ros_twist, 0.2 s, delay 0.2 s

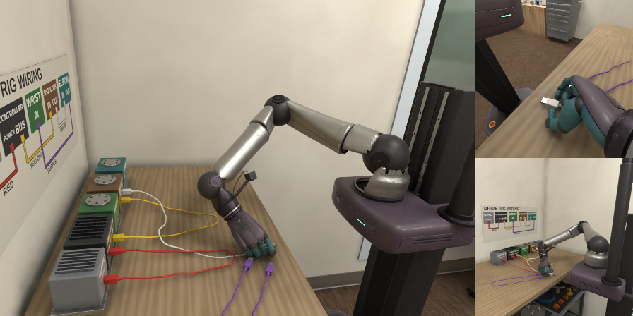R 366 -4 822, -53 -14 -84, -25 97 0, 14, tips 17 27 107, 17 68 108, 6 44 74, -9 40 66, -21 39 59. Base. Camera 651 678 1380, -24 -90 -37, -97 23 7

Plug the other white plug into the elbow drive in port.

twist: {linear: {x: 0.000, y: 0.000, z: 0.000}, angular: {x: 0.00, y: 0.00, z: 0.00}}
gripper: {position: 0.007}
thumb: {thumb_x: 0.000, thumb_y: 0.000, thumb_z: 0.000}
index: {index_x: 0.005, index_y: -0.004, index_z: 0.000}
middle: {middle_x: 0.000, middle_y: 0.000, middle_z: 0.000}
ring: {ring_x: 0.000, ring_y: 0.000, ring_z: 0.000}
little: {little_x: 0.000, little_y: 0.000, little_z: 0.000}
cmd_vel: {linear: {x: 0.000, y: 0.000}, angular: {z: 0.00}}
